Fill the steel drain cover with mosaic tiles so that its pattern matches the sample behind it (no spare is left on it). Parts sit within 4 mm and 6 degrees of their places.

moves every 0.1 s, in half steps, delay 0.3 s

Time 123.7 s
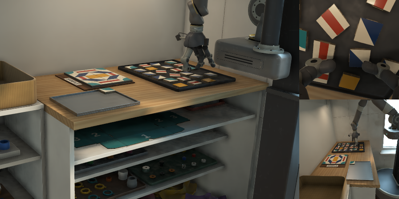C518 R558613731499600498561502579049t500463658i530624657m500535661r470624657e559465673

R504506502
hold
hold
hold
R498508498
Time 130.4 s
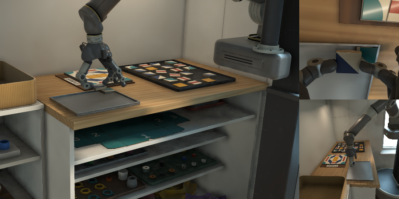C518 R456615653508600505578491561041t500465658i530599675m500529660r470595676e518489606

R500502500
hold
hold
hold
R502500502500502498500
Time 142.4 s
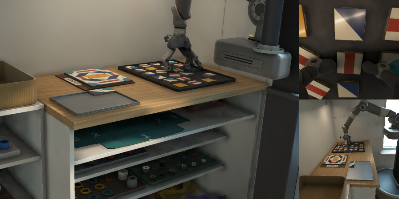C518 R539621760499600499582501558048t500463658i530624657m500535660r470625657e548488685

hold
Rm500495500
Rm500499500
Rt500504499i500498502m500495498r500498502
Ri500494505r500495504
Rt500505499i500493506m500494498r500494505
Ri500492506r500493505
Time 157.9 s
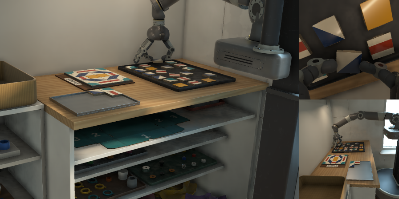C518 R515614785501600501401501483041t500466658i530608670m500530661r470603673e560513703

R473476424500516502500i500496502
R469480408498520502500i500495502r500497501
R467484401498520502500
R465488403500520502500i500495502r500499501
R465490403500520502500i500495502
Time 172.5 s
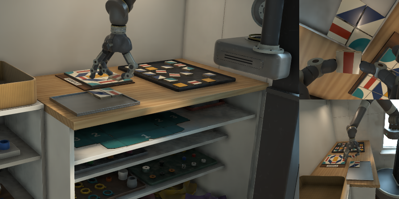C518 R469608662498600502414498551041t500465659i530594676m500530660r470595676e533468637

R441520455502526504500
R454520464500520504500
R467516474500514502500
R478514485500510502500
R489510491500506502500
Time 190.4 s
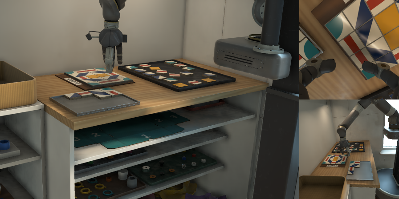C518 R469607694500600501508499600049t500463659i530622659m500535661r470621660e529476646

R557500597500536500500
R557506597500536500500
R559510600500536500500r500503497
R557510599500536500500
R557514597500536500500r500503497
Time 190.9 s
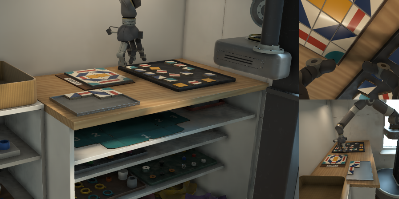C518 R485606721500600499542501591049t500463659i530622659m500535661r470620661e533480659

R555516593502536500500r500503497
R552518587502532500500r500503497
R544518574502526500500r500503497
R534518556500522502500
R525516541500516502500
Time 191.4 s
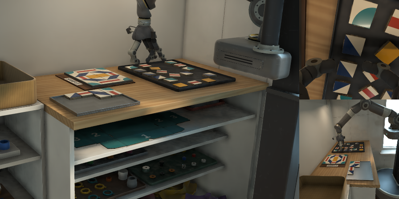C518 R501610748500600499571501571049t500463659i530622659m500535661r470618663e537489674

R517512526502510500500
R509510513r500506495
R503506506502502500500
R502504502
Rr500505496
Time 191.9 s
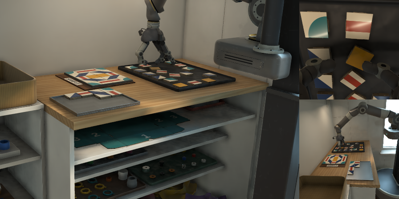C518 R508614760499600499581501559049t500463659i530622659m500535661r470616665e539495681

Rr500505496
Rr500505496
Rr500504496
R504492498
R511478493r500503497
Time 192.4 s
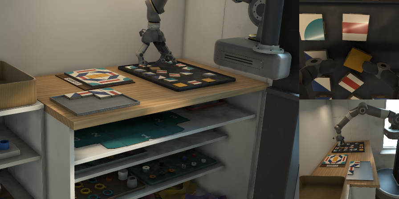C518 R509615761499600500581501558049t500463659i530622659m500535661r470622660e539496681

R526468483e504462480
R544468471
R559472459r500504496
R579476449r500504496
R592482440498498500500
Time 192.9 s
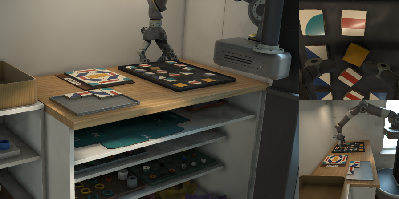C518 R513611758499600500581501558049t500463659i530622659m500535661r470622659e541488677

R594488439
R592494440
R592502440
R592508438
R592512438
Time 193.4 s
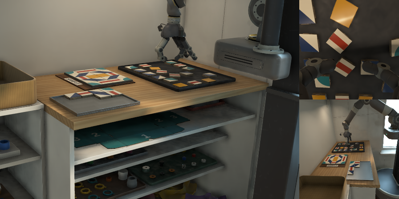C518 R536606743498600500581501559049t500463659i530622659m500535661r470622659e551469670

R587516442498498498500
R581520445
R570522454
R557522464
R539522476
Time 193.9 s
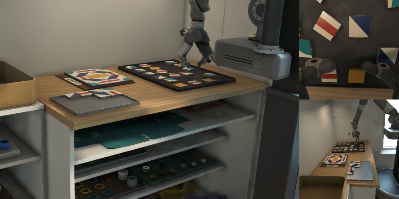C518 R560609726499600500580501560049t500463659i530622659m500535661r470622659e562459668

R524518485
R511514491
R506510497
R502506498
hold
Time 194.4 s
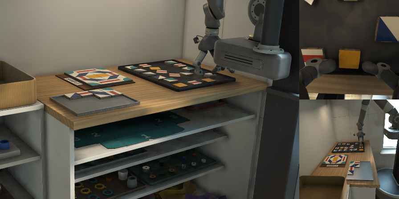C518 R572614718499600499580501560049t500463659i530622659m500535661r470622659e567459671

hold
R500508498
R500518498
R500522498
R500518498500502500500
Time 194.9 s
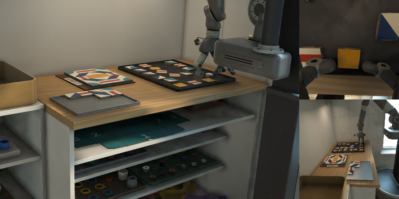C518 R573616718499600499580501560049t500463659i530622659m500535661r470622659e567460672

R500514498
R500510498
Rr500505496
R500502498r500505496
Rr500503497
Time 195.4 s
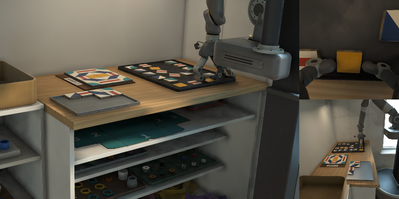C518 R573620717500600499581501559049t500463659i530622659m500535661r470623659e567462675

R500500500
Rt500504499i500503498m500496499r500498501
Rt500505499m500495499r500498501
hold
Rt500498500m500495500
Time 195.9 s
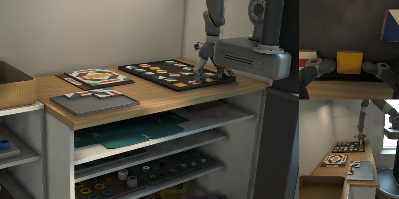C518 R573621717500600499581501559049t500463659i530622659m500535661r470626656e567462676

Rt500501499i500499501m500494499r500501499
Rt500503499i500495505m500493498r500499501
Ri500493506r500497503
Ri500493506r500496503
Ri500496503r500496503
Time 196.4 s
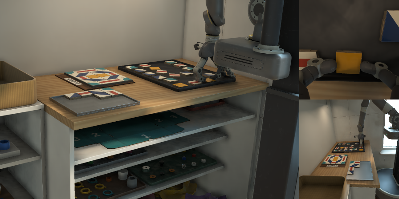C518 R573621717500600499580500560042t500465658i530624658m500530660r470622659e566462675

R500502498500502502500i500496503m500494498r500496503
Rt500506498i500496503m500492497r500497502
Ri500494504r500498502
R500500498
Rt500507498i500493504m500490497r500498501
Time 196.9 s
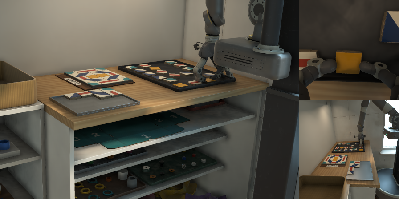C518 R573621717500600500580500560041t500465658i530615665m500530660r470616664e567462675

Rt500508497i500492505m500489496r500497502
R500498496
R498498496t500508497i500492505m500488495r500497502
R498496496i500492505
R498494498i500492505r500498501
R500488498i500492505
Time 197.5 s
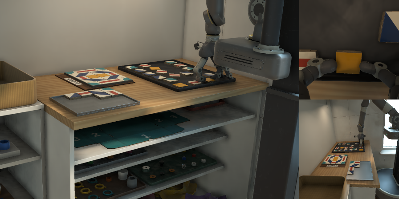C518 R573620718500600500580500560041t500465658i530609669m500530660r470611668e567462675

R500482498
R500478498
R500476498
R493476495500498500500t500507497m500489496r500505497
R483474490500494500500t500505498m500493497
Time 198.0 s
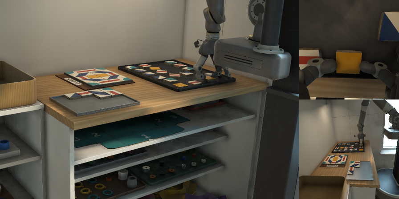C518 R573617717499600499580501559041t500465658i530599675m500530660r470603673e567459672

R468472478500488500500t500506498m500491497
R452474466500482498500m500490497
R433478454502474498500t500507497m500489496
R416482444502468498500t500508497m500488495
R413486439500466498500
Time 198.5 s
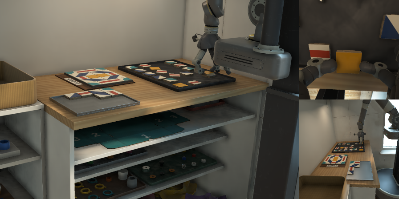C518 R569610714499600500578501563041t500465658i530599675m500530660r470607671e567455666

R413488439500466498500
R413492439500466500500
R413496439502466500500
R413500439502468500500t500506498m500491497
R413502437500468500500t500504499i500500499m500494498
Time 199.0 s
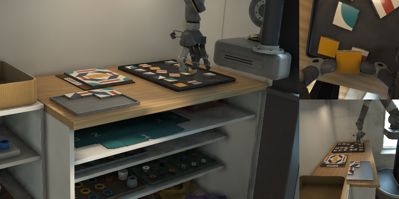C518 R544605698501600501553498585041t500466658i530599675m500530661r470608671e559451648

R415502440500466500500i500502499r500502499
R413500439502466500500i500501499
R413500439502466500500t500505498m500493497r500502498
R413502439502466500500t500504498
R415502440502468500500t500505498
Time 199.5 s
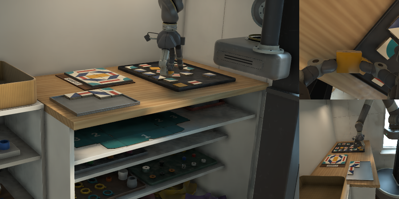C518 R520605681501600503523497597041t500466659i530600674m500530661r470608670e550453636

R415502440502468502500t500504498i500499500
R413502439502466502500i500500499r500506496
R415506440502466502500t500505498
R415510440502466502500i500499500m500492497r500505497
R415512440500468500500t500506498i500498502m500491497r500503498
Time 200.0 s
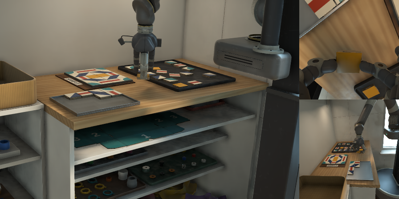C518 R496606664500600506491494599041t500466658i530598674m500530661r470604673e542457626

R412516441502468500500t500507498i500497502m500490496
R415518440502466502500t500507497m500489495
R422520442502468502500i500498501m500490496r500499500
R429520451502472502500m500488495
R442520461500478502500t500508497m500487495r500497502
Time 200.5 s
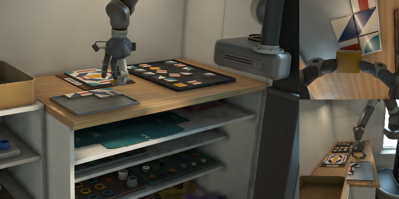C518 R474609649498600507463493593041t500466659i530597675m500530661r470608670e534465621

R455518471500484504500i500499500r500494503
R472514481500490504500
R483510488500494502500t500507497m500489495r500497502
R493508495t500506497m500490496r500496502
R498506498500498500500t500504498m500493497r500497501
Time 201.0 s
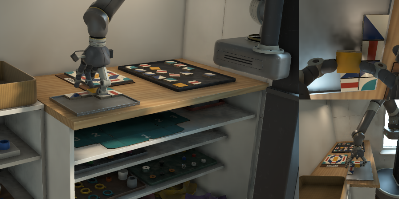C518 R455615636495600507441491580041t500466659i530595676m500530661r470603673e525476616

Ri500503499r500500499
Ri500504498r500500499
Ri500504498
hold
Ri500502499r500501500
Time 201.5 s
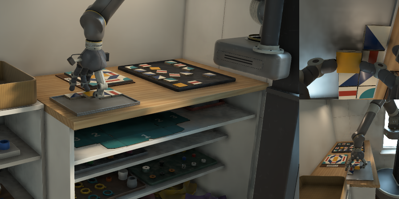C518 R453617635495600507439491579041t500466658i530596676m500530661r470599674e524477616

R498500502
R496502502502500502500
R498508502
R500512500
R502512502
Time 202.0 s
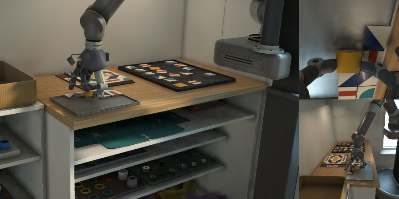C518 R452617635494600507439491579041t500466658i530599674m500530661r470600674e524477616

R502510502
R502506502
R502502504
hold
hold
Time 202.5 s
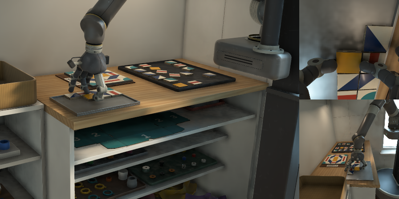C518 R453620636494600508439490579041t500465658i530599674m500530661r470600674e523479616

hold
Rt500502499m500497499
Rt500501500m500499500
Rt500498500m500502500
Rt500497500m500503500
Rt500495501m500505500
Rt500497500
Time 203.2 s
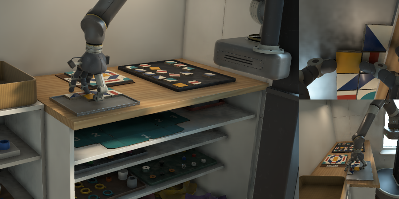C518 R453620636494600508439490579041t500465658i530599674m500530660r470600674e523479616

Rt500498500m500504500
hold
R500498500
R500496500
R500490500t500501500i500508496m500500501r500508495
R500486500i500514492r500516490
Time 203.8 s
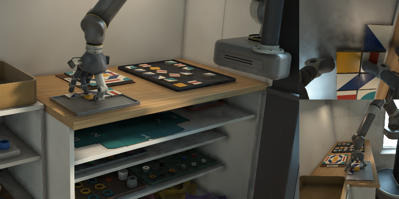C518 R453620636494600508439490579050t500461659i530599674m500535660r470600674e523479616

R504482504500502500500i500516490r500518488
R511476511t500501500i500515490m500499500r500515489
R521472525498504498500i500512491r500510492
R534472540498508498500i500507494r500506495
R547476560498512498500t500501499i500503497
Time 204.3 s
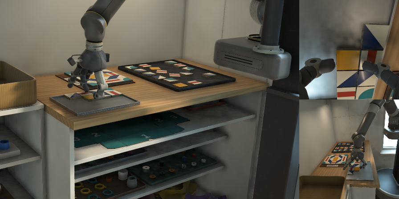C518 R453617636494599508439490579050t500462659i530612667m500535661r470614666e524477616

R560476576498514498500i500503497r500502499
R569478585498514500500i500505496
R572484587498516500500
R572488587496516498500i500503497
R573492585496516496500
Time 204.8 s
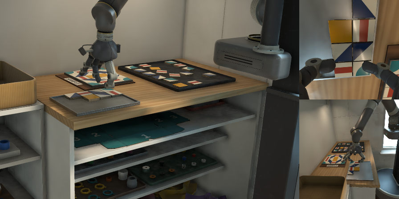C518 R466609652496600507447492585049t500463658i530621660m500535661r470625657e533466626

R573494585498516498500
R571496585498516498500
R572498587498516498500
R572498587498516498500e521494545
R572498587498514500500e521496545
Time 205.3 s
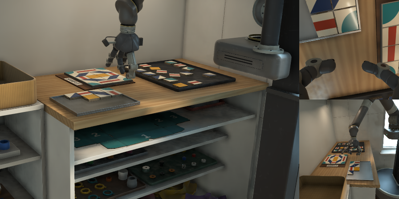C518 R486606675497600505461494592049t500463658i530625657m500535661r470625657e541461639

R570500587498514500500e522500549
R571506585496516498500
R573510585496516498500
R572512587498516500500
R570512587498516500500
